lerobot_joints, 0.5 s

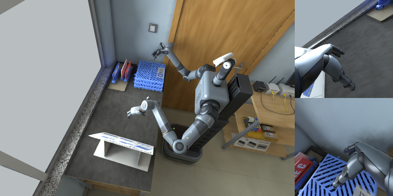R joints 16 29 24 108 19 -94 81, 572 -500 986, 54 41 -74, 26 -91 -32, 96, tips 17 -13 122, 29 106 123, 6 107 125, -18 107 121. L joints 34 61 -41 119 44 -78 65, 573 197 907, -11 -11 -99, -98 -12 13, 96, tips 17 13 122, 29 -106 123, 6 -107 124, -18 -106 121. Torso joints 625. Base. Camera 430 844 1996, 7 -61 -79, -97 -22 8
{"right_j1.pos": 15.5, "right_j2.pos": 29.1, "right_j3.pos": 23.7, "right_j4.pos": 108.3, "right_j5.pos": 19.5, "right_j6.pos": -93.8, "right_j7.pos": 80.8, "right_grip.pos": 100, "right_thumb_x.pos": 16.8, "right_thumb_y.pos": -12.7, "right_thumb_z.pos": 121.9, "right_index_x.pos": 29.1, "right_index_y.pos": 106.0, "right_index_z.pos": 123.5, "right_middle_x.pos": 5.6, "right_middle_y.pos": 107.0, "right_middle_z.pos": 124.6, "right_ring_x.pos": -18.0, "right_ring_y.pos": 106.8, "right_ring_z.pos": 121.1, "left_j1.pos": 34.4, "left_j2.pos": 60.8, "left_j3.pos": -41.0, "left_j4.pos": 118.7, "left_j5.pos": 44.2, "left_j6.pos": -77.5, "left_j7.pos": 65.4, "left_grip.pos": 100, "left_thumb_x.pos": 16.8, "left_thumb_y.pos": 13.1, "left_thumb_z.pos": 121.8, "left_index_x.pos": 29.1, "left_index_y.pos": -106.1, "left_index_z.pos": 123.4, "left_middle_x.pos": 5.6, "left_middle_y.pos": -107.3, "left_middle_z.pos": 124.5, "left_ring_x.pos": -17.9, "left_ring_y.pos": -106.5, "left_ring_z.pos": 121.1, "t1.pos": 625.0, "forward.pos": 0.0, "left.pos": 0.0, "turn_left.pos": 0.0}

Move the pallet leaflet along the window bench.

{"right_j1.pos": 15.5, "right_j2.pos": 29.1, "right_j3.pos": 23.6, "right_j4.pos": 108.3, "right_j5.pos": 19.4, "right_j6.pos": -93.8, "right_j7.pos": 80.9, "right_grip.pos": 100, "right_thumb_x.pos": 16.8, "right_thumb_y.pos": -12.7, "right_thumb_z.pos": 121.9, "right_index_x.pos": 29.1, "right_index_y.pos": 105.9, "right_index_z.pos": 123.5, "right_middle_x.pos": 5.6, "right_middle_y.pos": 107.0, "right_middle_z.pos": 124.6, "right_ring_x.pos": -18.0, "right_ring_y.pos": 106.8, "right_ring_z.pos": 121.1, "left_j1.pos": 29.6, "left_j2.pos": 69.8, "left_j3.pos": -42.3, "left_j4.pos": 115.0, "left_j5.pos": 43.1, "left_j6.pos": -65.4, "left_j7.pos": 42.8, "left_grip.pos": 100, "left_thumb_x.pos": 16.8, "left_thumb_y.pos": 13.2, "left_thumb_z.pos": 121.7, "left_index_x.pos": 28.7, "left_index_y.pos": -106.3, "left_index_z.pos": 123.6, "left_middle_x.pos": 5.6, "left_middle_y.pos": -107.4, "left_middle_z.pos": 124.2, "left_ring_x.pos": -17.8, "left_ring_y.pos": -106.0, "left_ring_z.pos": 121.2, "t1.pos": 625.0, "forward.pos": 0.1, "left.pos": 0.0, "turn_left.pos": 0.0}
